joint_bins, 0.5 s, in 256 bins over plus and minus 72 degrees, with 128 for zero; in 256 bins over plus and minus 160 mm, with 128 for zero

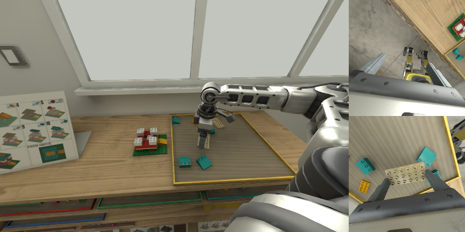R joints 83 81 -88 119 -93 87 -3, 353 -350 89, 0 0 -100, -66 75 0, 95. L joints -12 141 44 101 144 -97 41, 338 221 397, 0 0 -100, 0 -100 0, 110. Torso joints 388. Base. Head -33 35. Camera 114 -48 458, 69 -45 -57, -54 -84 0

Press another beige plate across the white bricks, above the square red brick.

134 88 127 107 130 133 130 197 128 128 128 128 128 128 128 255 127 128 128 128 128 128
